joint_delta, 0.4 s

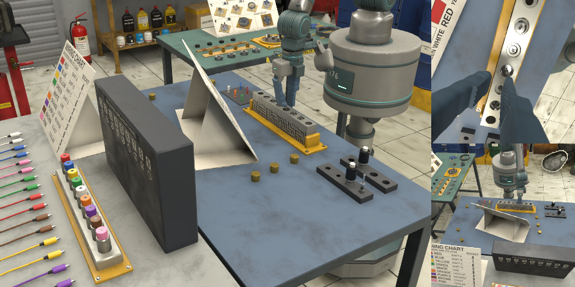R joints -19 39 109 0 33 -71, 518 163 115, -2 -1 -100, -100 0 2, 20. Torso joints 305. Base. Camera 1344 1219 726, -40 -77 -50, -88 48 -2

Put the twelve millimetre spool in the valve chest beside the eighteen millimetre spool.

R404546401503550593500 B500500500
